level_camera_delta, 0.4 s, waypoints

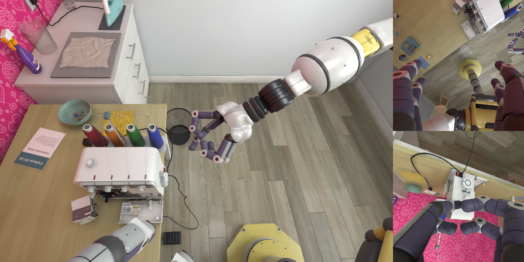R 22 658 301, -76 59 -27, 41 10 -91, 0, tips 0 0 235, 29 18 173, -29 18 173, -29 -18 173. L -95 264 -109, 0 100 0, 56 0 83, 202, tips 29 117 235, 29 -117 235, -29 -117 235, -29 117 235. Camera 1643, 4 87 49, 100 -5 0

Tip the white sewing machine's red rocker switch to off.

R439649497507477537500t500500500i500500500m500500500r500500500 L500500500500500500500
